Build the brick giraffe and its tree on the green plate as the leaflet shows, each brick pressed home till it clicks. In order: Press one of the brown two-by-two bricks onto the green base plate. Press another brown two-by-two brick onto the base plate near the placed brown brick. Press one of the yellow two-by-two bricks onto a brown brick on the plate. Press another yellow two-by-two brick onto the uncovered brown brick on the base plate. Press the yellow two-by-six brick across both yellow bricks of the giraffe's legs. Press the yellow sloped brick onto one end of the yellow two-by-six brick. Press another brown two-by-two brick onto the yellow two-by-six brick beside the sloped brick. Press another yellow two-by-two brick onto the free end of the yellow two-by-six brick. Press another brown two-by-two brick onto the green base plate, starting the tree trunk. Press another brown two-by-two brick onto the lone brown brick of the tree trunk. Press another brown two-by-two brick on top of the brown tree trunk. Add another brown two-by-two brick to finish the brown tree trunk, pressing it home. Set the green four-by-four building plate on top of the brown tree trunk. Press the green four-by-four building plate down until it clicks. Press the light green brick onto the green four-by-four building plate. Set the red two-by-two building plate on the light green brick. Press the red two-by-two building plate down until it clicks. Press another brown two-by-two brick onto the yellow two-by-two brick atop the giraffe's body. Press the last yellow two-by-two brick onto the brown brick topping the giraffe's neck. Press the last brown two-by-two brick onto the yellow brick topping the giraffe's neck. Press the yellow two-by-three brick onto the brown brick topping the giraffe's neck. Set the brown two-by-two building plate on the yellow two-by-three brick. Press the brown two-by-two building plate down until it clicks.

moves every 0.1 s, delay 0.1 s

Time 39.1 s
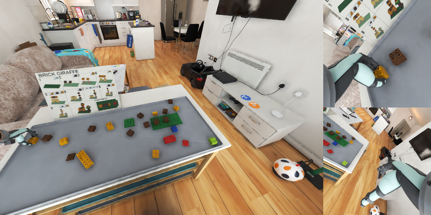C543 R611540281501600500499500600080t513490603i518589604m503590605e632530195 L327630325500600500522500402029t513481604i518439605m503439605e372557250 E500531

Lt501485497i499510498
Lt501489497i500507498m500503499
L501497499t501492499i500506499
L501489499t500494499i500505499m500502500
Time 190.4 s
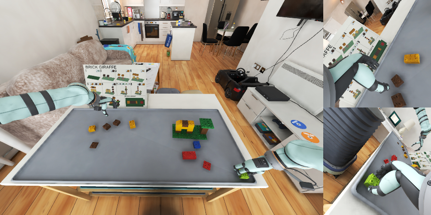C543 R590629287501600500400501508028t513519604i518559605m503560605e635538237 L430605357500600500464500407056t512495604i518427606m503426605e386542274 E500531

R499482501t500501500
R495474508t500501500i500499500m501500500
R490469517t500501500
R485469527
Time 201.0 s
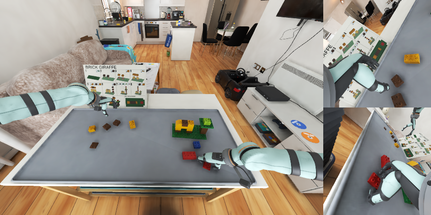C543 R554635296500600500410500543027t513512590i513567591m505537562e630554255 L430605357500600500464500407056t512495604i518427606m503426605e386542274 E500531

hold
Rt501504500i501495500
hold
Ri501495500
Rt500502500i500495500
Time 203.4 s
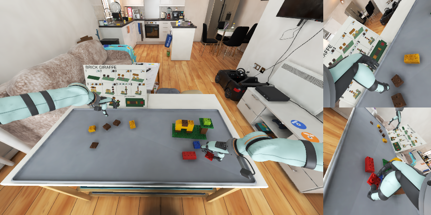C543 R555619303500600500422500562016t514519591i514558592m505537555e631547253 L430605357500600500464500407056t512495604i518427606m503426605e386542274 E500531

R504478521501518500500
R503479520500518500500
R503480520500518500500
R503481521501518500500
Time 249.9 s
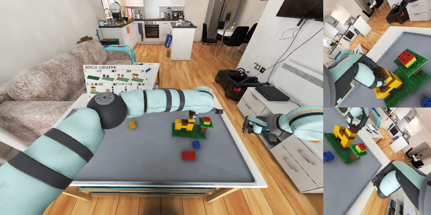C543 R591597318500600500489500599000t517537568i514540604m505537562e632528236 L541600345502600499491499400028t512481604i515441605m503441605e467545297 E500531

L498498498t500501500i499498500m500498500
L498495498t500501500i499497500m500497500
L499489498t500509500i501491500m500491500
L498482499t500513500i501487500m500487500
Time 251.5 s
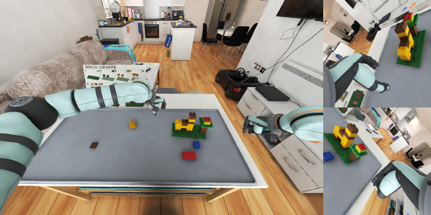C543 R591597318500600500489500599000t517537568i514540604m505537562e632528235 L495600351500600499437499422056t513495604i517427605m504427605e418549296 E500531

L458512505500517500500
L458512505500517500500
L456513505500517501500
L455514505501517501500
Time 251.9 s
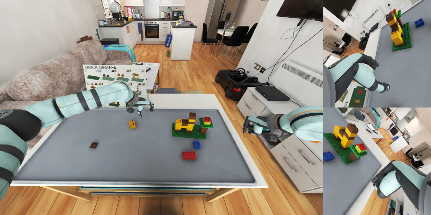C543 R591597318500600500489500599000t517537568i514540604m505537562e633528235 L477606354500600499419500441056t513495604i517427605m504427605e406555291 E500531

L456516505501516500500
L459517505500514500500
L467518504500510500500
L478519502501507501500
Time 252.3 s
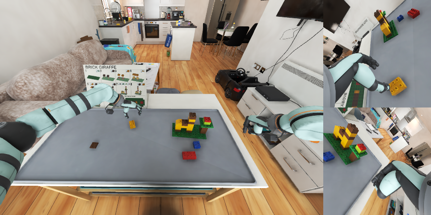C543 R591597318500600500489500599000t517537568i514540604m505537562e633528235 L459613356501600499408500460056t513495604i517427605m504427605e401562286 E500531

L489516500501504501500
L497510499
L500505499
L500501499
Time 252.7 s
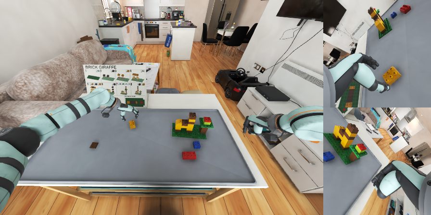C543 R591597318500600500489500599000t517537568i514540604m505537562e633528235 L454620357500600500406500465056t513495604i517427605m504427605e401566285 E500531

hold
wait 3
L500498499
L501498499
hold
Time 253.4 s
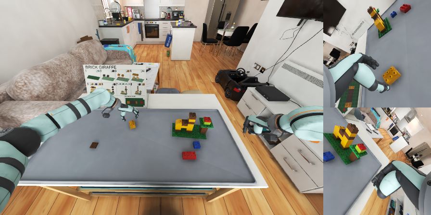C543 R591597318500600500489500599000t517537568i514540604m505537562e633528235 L455620357500600500406500465056t513495604i517427605m504427605e401567285 E500531

hold
hold
L500506498t500493500i500505500m500505500
L500515497t500488500i500511500m500511500
L500518498500501500500t500488500i500512500m500512500
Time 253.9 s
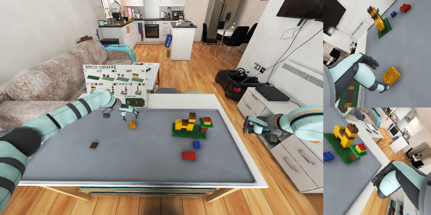C543 R591597318500600500489500599000t517537568i514540604m505537562e633528235 L455622357500600500406500465054t513494605i517428605m504427605e402567285 E500531

L500517498t500495500i500503500m500501500
L499512498t501483496i500510498m500505499
L499507499t500498500i500503500m500503500
Lt500492498i500508498m500505499
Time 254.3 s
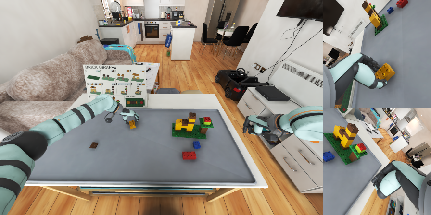C543 R591597318500600500489500599000t517537568i514540604m505537562e633528235 L455629356500600500406500466032t513482604i517438605m504436605e403572285 E500531

Lt501484496i500514497m500506499
Lt502480494i500514496
Lt502481495m500506499
Lt501485496i499511498m500505499
Lt501488497i499509498m500504499
Lt501491498i500507499m500503499
Lt501494499i500505499m500502500
L499498499t500497500i500503500m500501500
L500491499500499500500t500498500
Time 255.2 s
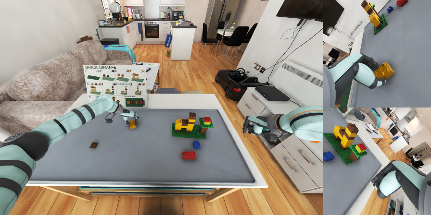C543 R591597318500600500489500599000t517537568i514540604m505537562e632528235 L455630356500600500406500466028t513480604i518440605m504439605e404572285 E500531

L502483498500498500500t500499500i500502500m499500500e497489502
L510474497500495499500t500499500e496483503
L519468496500492499500
L530468494500489500500t501499500i500501500
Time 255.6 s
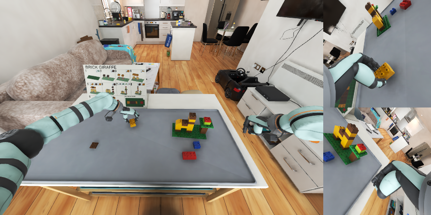C543 R591597318500600500489500599000t517537568i514540604m505537562e633528235 L457624356500600500408500462030t513482605i518440605m503439605e402568285 E500531

L538470494500486500500t501499500m501500500
L542473493500485500500t501500500
L543476493500484500500
L542479493499483499500i500501500
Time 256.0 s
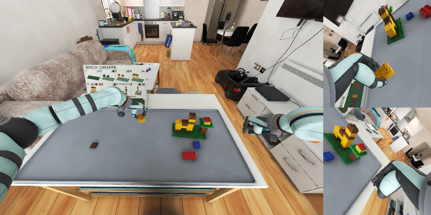C543 R591597318500600500489500599000t517537568i514540604m505537562e633528235 L473611354500600500417500444030t513482605i518440606m503439605e404558289 E500531

L540480492499483499500
L540481492500483499500t500499500
L540481493500482499500
L539480493500482500500
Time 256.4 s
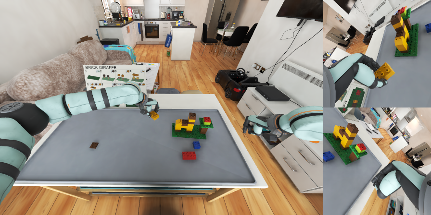C543 R591597318500600500489500599000t517537568i514540604m505537562e632528235 L491603351500600500434500425031t514483605i518440606m504439605e413551294 E500531

L539480493500483500500
L540481493500483500500
L541480493501483499500
L543479492501483499500
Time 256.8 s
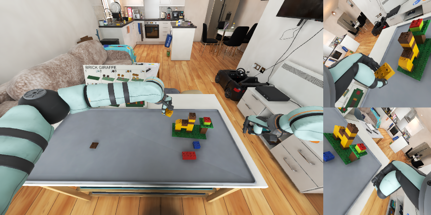C543 R591597318500600500489500599000t517537568i514540604m505537562e632528235 L507596349500600499453499412031t513483605i518440606m504439605e430544299 E500531

L544480492500484500500
L543482492500485500500
L541485492500487499500
L534493494501490499500
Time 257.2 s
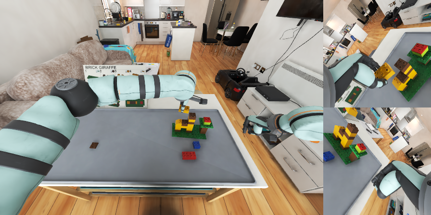C543 R591597318500600500489500599000t517537568i514540604m505537562e632528235 L529587346500600499480499402031t514483605i518440606m504439605e452537299 E500531

L524501495501494500500e534499491
L512506497501497500500e519501494
L503507498e508507499
L499505499e502506500
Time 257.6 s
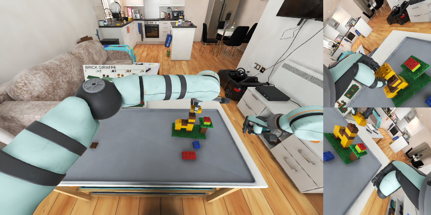C543 R591597318500600500489500599000t517537568i514540604m505537562e632528236 L540587345500600500490500400031t514483605i518440606m504439605e466536296 E500531

hold
hold
hold
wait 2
L497498499
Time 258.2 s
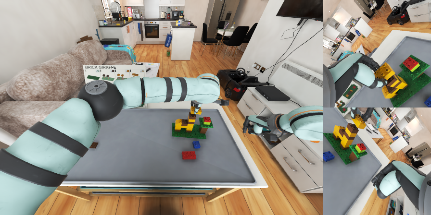C543 R591597318500600500489500599000t517537568i514540604m505537562e632528235 L540588345500600500490500400031t514483605i518440606m504439605e467537296 E500531

hold
hold
hold
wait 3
L499504499499498498500
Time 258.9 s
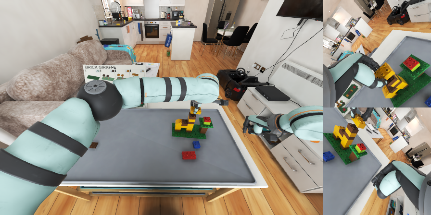C543 R591597318500600500489500599000t517537568i514540604m505537562e632528235 L540588345500600500490500400031t514483605i518440606m504439605e466537296 E500531

L499509499498497496500
L499509499
L498506499
L499504499
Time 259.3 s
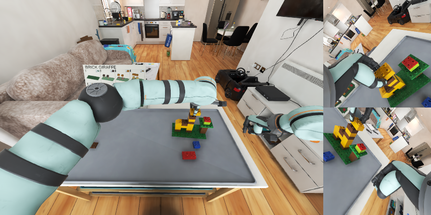C543 R591597318500600500489500599000t517537568i514540604m505537562e632528235 L540592345504600498493499400031t514483605i518440606m504439605e466539296 E500531

L499502498
L499501498
Lt499500500
L499500499
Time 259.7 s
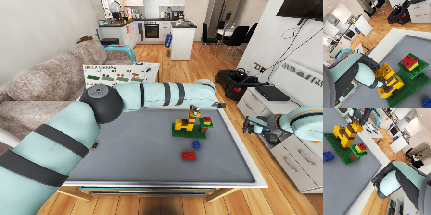C543 R591597318500600500489500599000t517537568i514540604m505537562e632528235 L540594345504600499493499400031t514483605i518440606m504439605e466540297 E500531

hold
hold
hold
Lt501490498i500506498m500503499
Lt502477494i499515496m500507498
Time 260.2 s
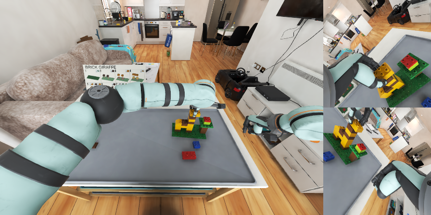C543 R591597318500600500489500599000t517537568i514540604m505537562e632528235 L540594345504600499493499400031t513483605i518440606m504439605e466540297 E500531

L498499499t504465486i499523492m500512496
Lt504463483i499525490m500512496
L499500499t504463482i500526489m500514495
L499502498
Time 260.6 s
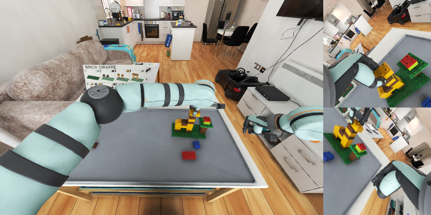C543 R591597318500600500489500599000t517537568i514540604m505537562e632528235 L540594345504600499493499400025t513479604i515442605m503441605e466540297 E500531

L498505498t505464483
L498508499i505527490
L499508499
L499507499
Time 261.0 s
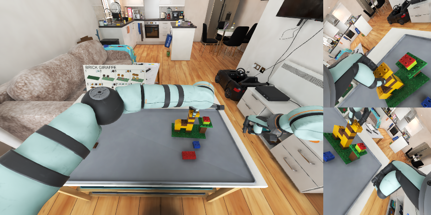C542 R591597318500600500489499599000t517537568i514540604m505537562e632528236 L540596345504600499493499400025t512479604i512442605m502442604e466541297 E500531

L499508499
Lt505463482i505526490
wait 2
L499503499t502480494i503514496m501507498
L499499499t500500501i500501500m500501500
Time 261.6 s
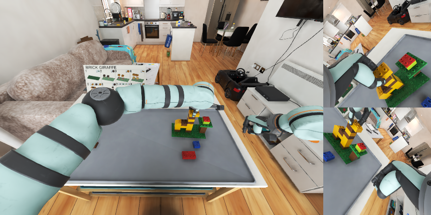C542 R591597318500600500489500599000t517537568i514540604m505537562e632528237 L540596346504600499493499400025t512479604i512442605m502442604e466542298 E500531

L499499499t500501500i500499500m500499500
L499499499t500501500i499498500m500498500
L499497498t500500499i499498500m500497500
L499496498t500501500i499497500m500497500
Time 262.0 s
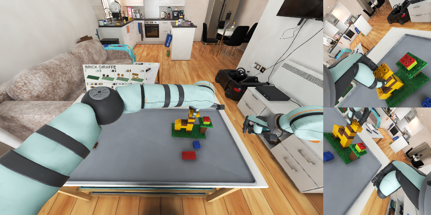C543 R591597318500600500489500599000t517537568i514540604m505537562e632528235 L540596345504600498493499400030t511483604i513441605m502440605e466541296 E500531

L499491498t501509499i501491500m500492500
L499485499t501513500i501487500m501487500
L499479499500500501500t501511500i503489500m501490500
L499477498501500502500t501506500i502495500
